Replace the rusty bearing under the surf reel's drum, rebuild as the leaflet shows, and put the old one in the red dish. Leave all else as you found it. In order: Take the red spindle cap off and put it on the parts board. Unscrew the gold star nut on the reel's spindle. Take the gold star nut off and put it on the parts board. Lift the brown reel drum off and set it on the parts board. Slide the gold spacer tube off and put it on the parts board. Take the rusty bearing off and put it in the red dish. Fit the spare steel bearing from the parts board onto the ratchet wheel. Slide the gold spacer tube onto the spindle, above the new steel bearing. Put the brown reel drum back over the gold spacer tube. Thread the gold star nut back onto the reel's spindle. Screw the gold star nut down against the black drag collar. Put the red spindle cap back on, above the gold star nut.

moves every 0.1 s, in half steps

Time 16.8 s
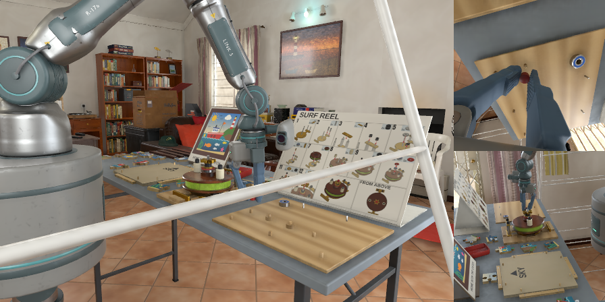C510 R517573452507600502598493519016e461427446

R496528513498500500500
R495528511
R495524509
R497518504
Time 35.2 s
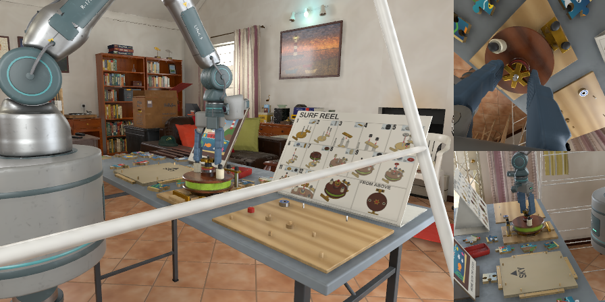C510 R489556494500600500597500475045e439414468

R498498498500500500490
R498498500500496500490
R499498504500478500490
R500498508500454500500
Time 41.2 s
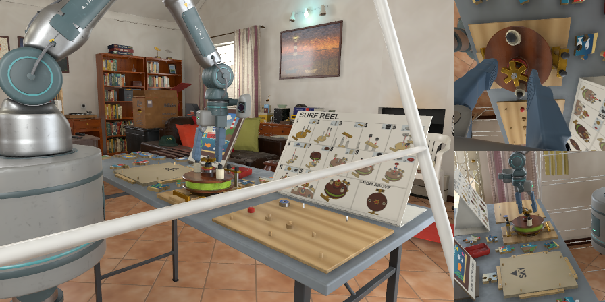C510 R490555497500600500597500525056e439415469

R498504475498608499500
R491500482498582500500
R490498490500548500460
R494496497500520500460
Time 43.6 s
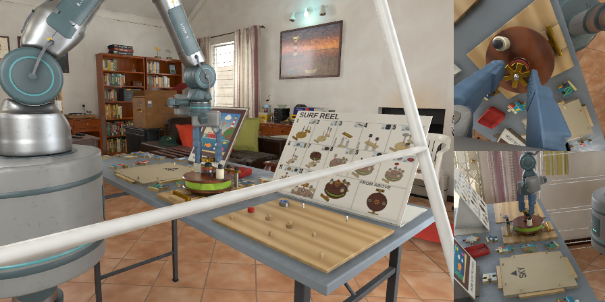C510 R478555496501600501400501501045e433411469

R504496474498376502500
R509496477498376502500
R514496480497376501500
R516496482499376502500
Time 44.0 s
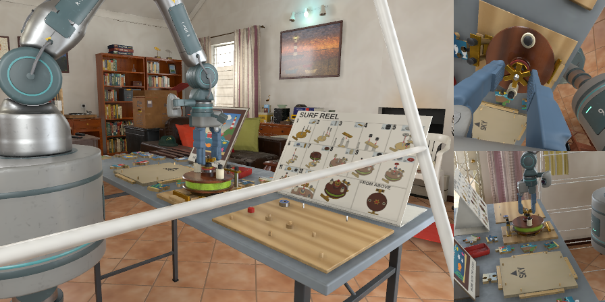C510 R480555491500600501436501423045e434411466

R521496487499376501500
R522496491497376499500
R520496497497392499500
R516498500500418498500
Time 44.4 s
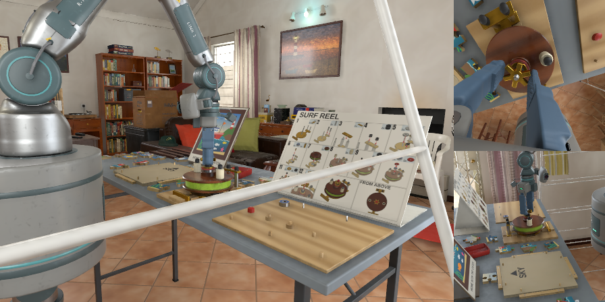C510 R484555490499600500511500401045e437412465

R510498501500450498500
R504498501498478498500
hold
hold
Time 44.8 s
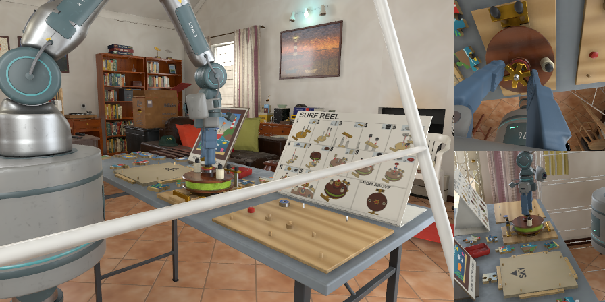C510 R485555490499600500526500404045e437412465

R500498500501500498511
hold
hold
R498496499498500499500
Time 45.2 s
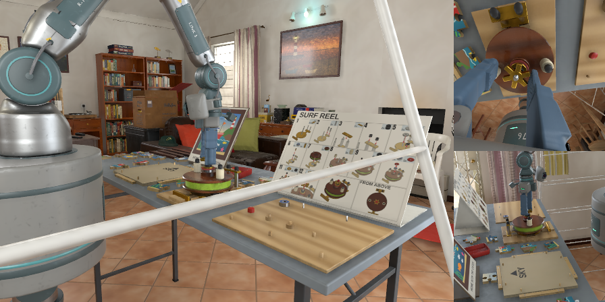C510 R485555490500600500526500404056e437412465

R496496499498504499500
R493494494500520500500
R490490491500542500500
R481490492500578500500
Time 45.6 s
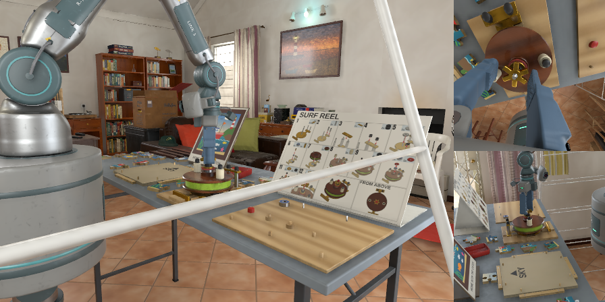C510 R484554489500600500506500400056e436411465

R474492499498606500500
R470496507498622500500
R473496514499626498500
R476498518500626500500
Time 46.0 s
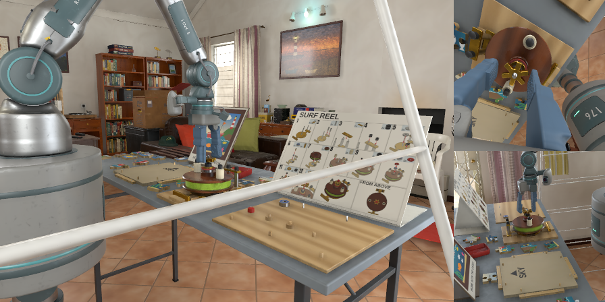C510 R479554491500600499429500430056e433410465

R482498522500626500500
R488498526500626500500
R493498527500626500500
R499498526500624500500
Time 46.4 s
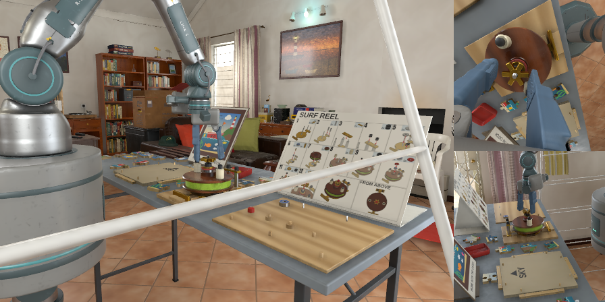C510 R477554496500600499400500500056e432410468

R505498526500624498500
R513498525499626498500
R517498521501626497500
R521498517502626499500
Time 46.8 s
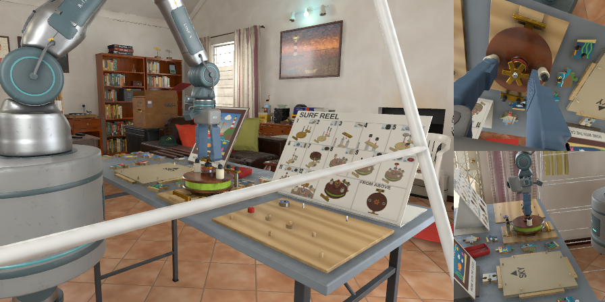C510 R480554501500600500446500584056e433412470

R522498511501626498500
R527496505498626499500
R527496498498624500500
R526498491500624498500
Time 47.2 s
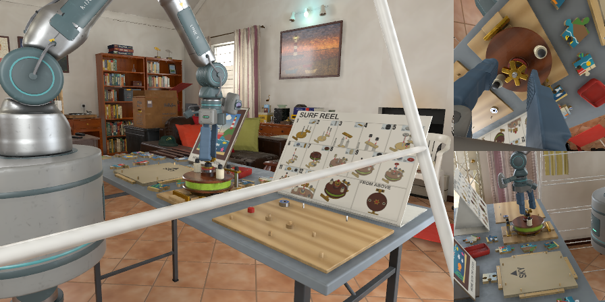C510 R486554502499600500531500595056e436414471

R524500484500626498500
R520500481499626498500
R517502479497624500500
R510504474499624499500
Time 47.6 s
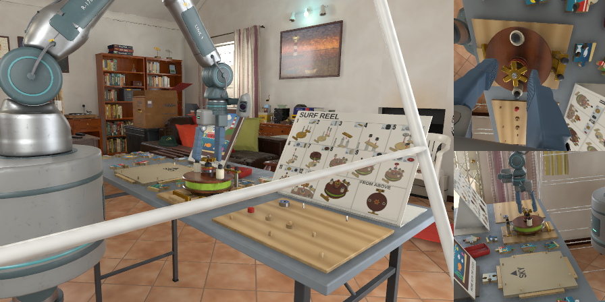C510 R490555498499600500593500536056e439415469

R503504472498620499500
R495502477498596499500
R491500487498564500460
R490498495498532500460
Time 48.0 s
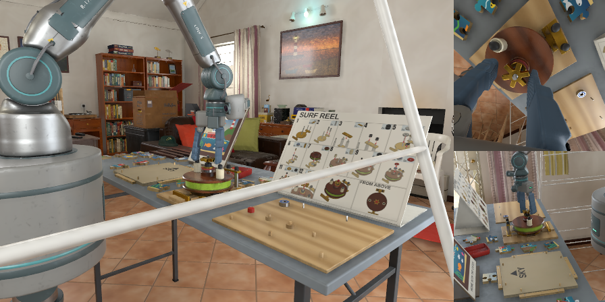C510 R489555494500600500597500476056e439414467

R493498497498512500460
hold
R498498500500498500490
R498498500500498500490
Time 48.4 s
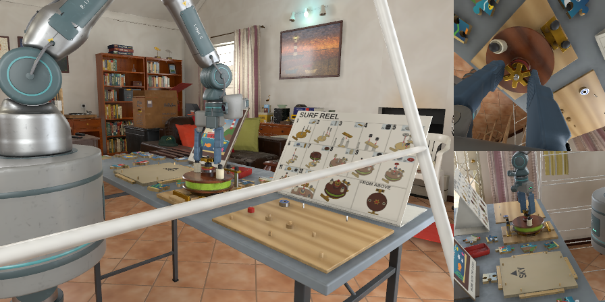C510 R489555494500600500597500475045e439414467

R498498500500496500490
R498498502500480500500
R499498506500458500500
R498498512500426500500
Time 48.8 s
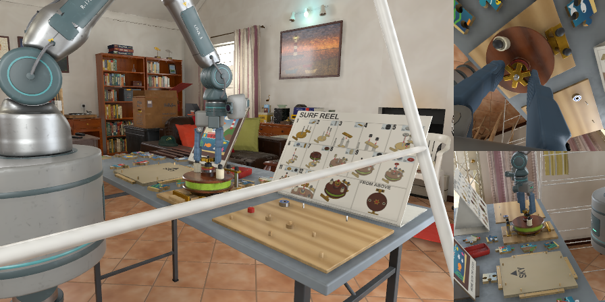C510 R489555495500600500600500494045e439414468

R495498518502400500500
R491498519502388500500
R487498517502384501500
R483498516502384501500
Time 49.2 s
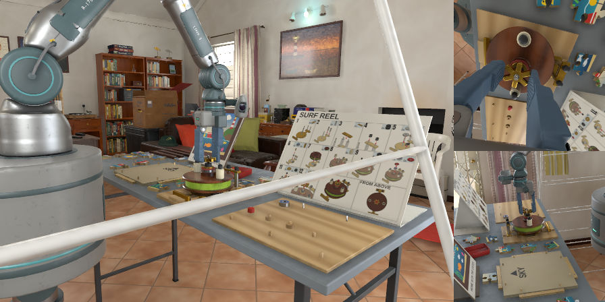C510 R488555499501600499581500559045e438414470

R480498512502384501500
R478498508501384502500
R477498503502384504500
R475498499501384504500
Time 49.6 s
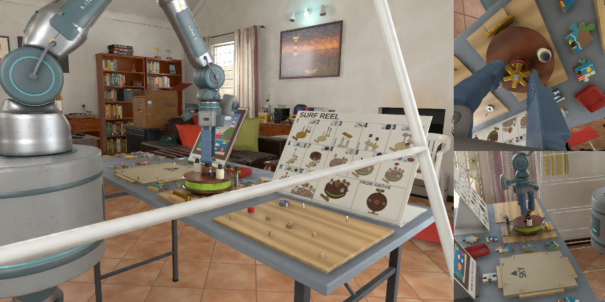C510 R484555501501600500501500600045e436414471

R475498494500384502500
R477498489502384502500
R480498484501384504500
R483498481501384503500
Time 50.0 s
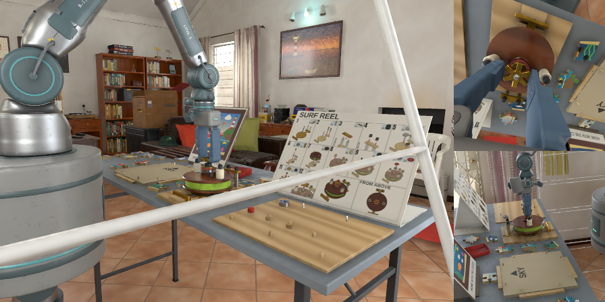C510 R480555500501600500435501576045e434412470

R486498479500384503500
R491498477500386503500
R496498476499386503500
R501498475498384502500
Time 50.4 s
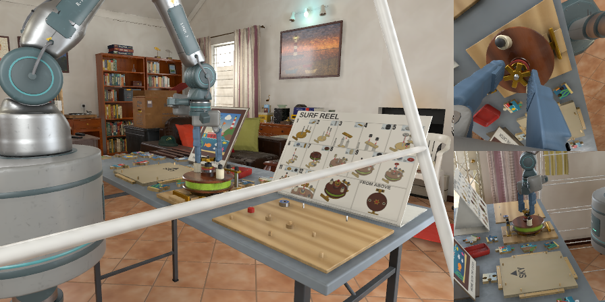C510 R478555495501600500400501494045e433411468

R504498476498384502500
R509498477500386502500
R512498481499390502500
R513498485499410502500
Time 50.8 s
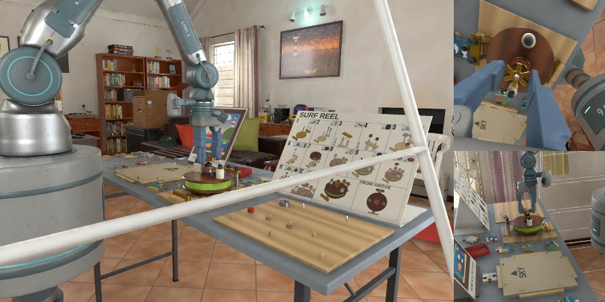C510 R480555491500600501435501424045e434410466

R509496489497436500500
R504494495499468498500
R501490497
R499492498500498500500
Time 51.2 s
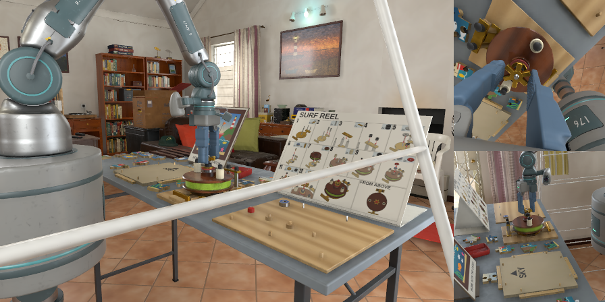C510 R481554491500600500452500413045e434410465

hold
hold
hold
R499482498
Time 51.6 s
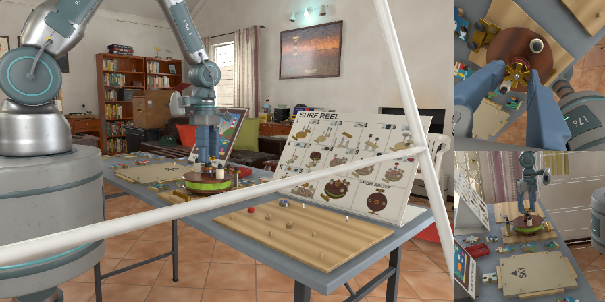C510 R481554491500600500452500412045e434410465

R499466498
R501446495
R506438490500502500500
R517452474500504500500
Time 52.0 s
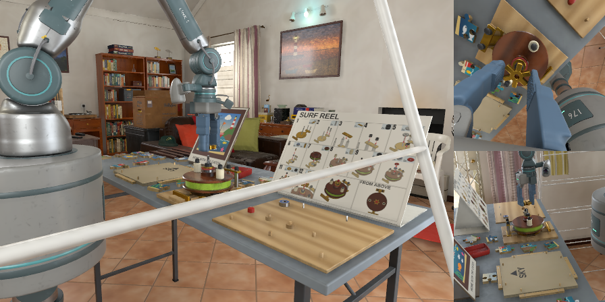C510 R482544489500600500451500413045e429406461

R529478458500506500500
R544504437500506500500
R554520423500508500500
R561528416499508498500
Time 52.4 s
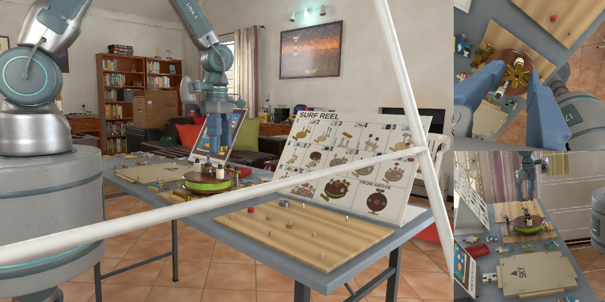C510 R491545476499600501447500415045e433407456

R561530413499508498500
R561530414499508498500
R560530413499510498500
R560528414497510499500
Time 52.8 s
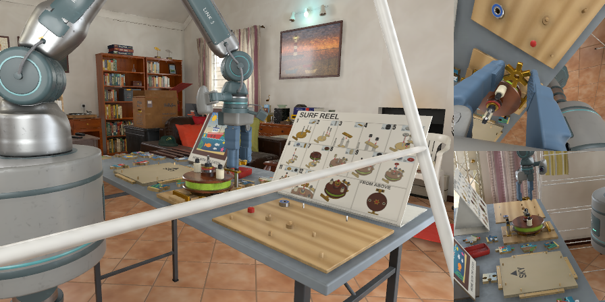C510 R504552458499600501442500419045e444413449

R558530416497508499500
R555540423498508497500
R546550434497508497500
R530556455
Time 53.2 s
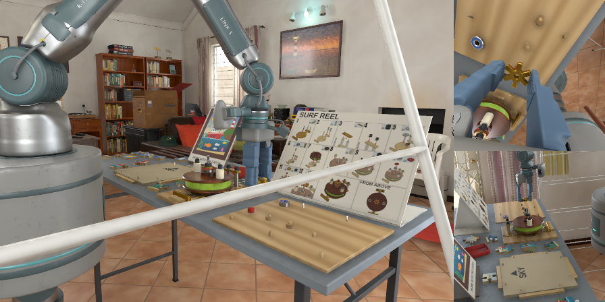C510 R514560444499600500438500422045e454421441

R518554474499502498500
R506542492
R500528497
hold
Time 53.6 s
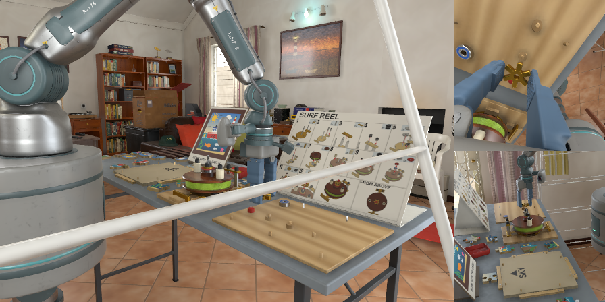C510 R517570441500600500437499422045e461427440

R497502500
hold
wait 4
R504506496
R513518488
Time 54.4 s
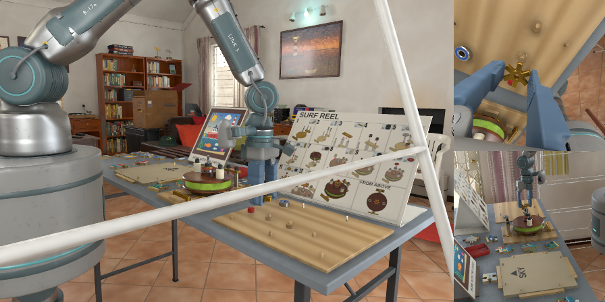C510 R517571440500600500437500422045e461428440

R518528484
R518530484
R512524489
R506518495
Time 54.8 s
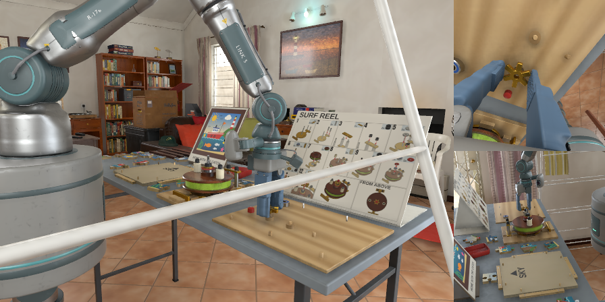C510 R521577437499600500437499422045e466434438

R500514500
R497514500
hold
hold
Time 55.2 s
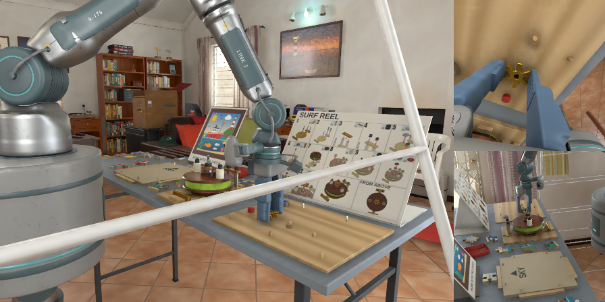C510 R521579437500600500437500422045e468436438

hold
R498500501500500500511
hold
hold
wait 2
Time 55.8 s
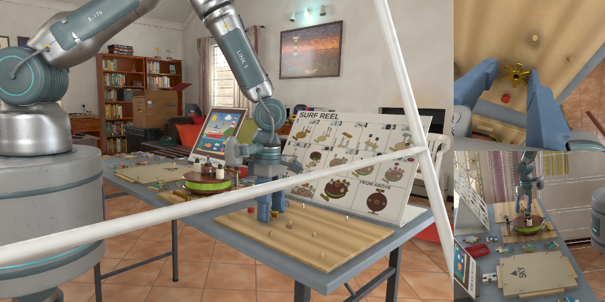C510 R521580437500600500437500422056e468436438

hold
R497490500
R496478498
R496454498
R494426500
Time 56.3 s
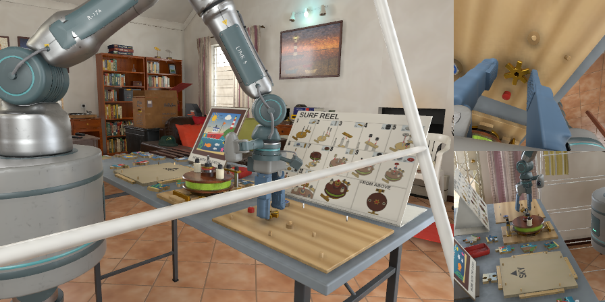C510 R521576437500600500437500422056e466433438

R489410509
R478406527
R460420549498498501500
R445436569497496503500
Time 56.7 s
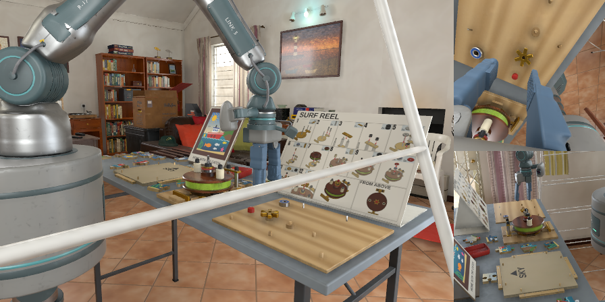C510 R517558442500600500437500422056e455421440

R435454581495496504500
R431464585496496504500
R429470587497496503500
R428472586499494504500
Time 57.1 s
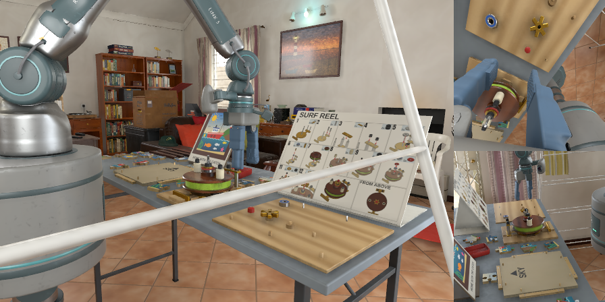C510 R504550459499600496440496420056e444413450

R429472587499494504500
R429470587497496503500
R430472585498496503500
R433472583498496503500
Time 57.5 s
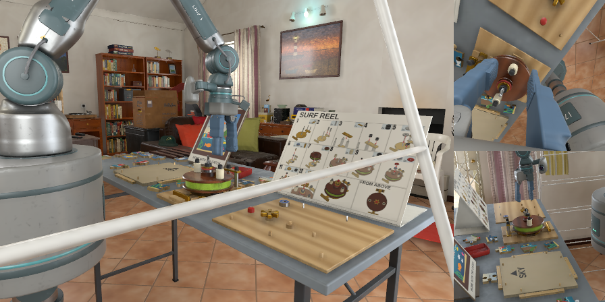C510 R490545477497600494443494418056e434408458

R443478572499496504500
R453484558500498504500
R467496538
R482508520
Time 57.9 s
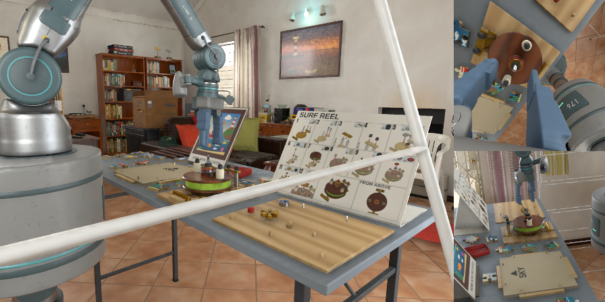C510 R481542489495600492444491418056e428406463

R494512508
hold
R497500501500498500500
hold
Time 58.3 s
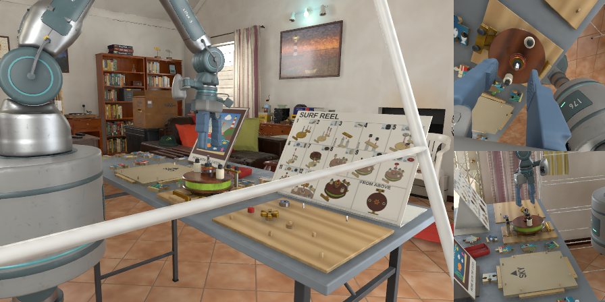C510 R480544490495600493444491417056e429407464

R498498499
hold
hold
hold
hold
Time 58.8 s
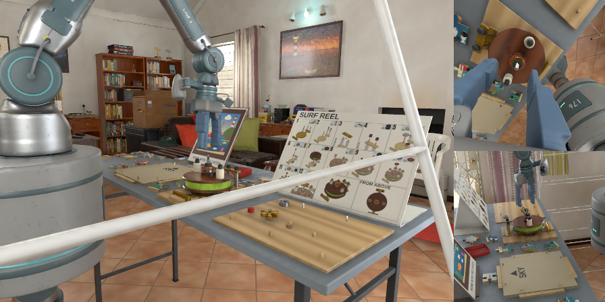C510 R480544490495600493445491417056e429407464

R497514501500502500500
R499534502
R499558502
R500572500
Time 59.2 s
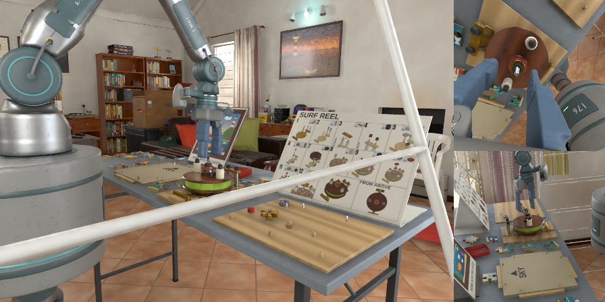C510 R480552491495600492444491418056e434410466

R498572499
R498562499
R499542502
R499526502501500498500
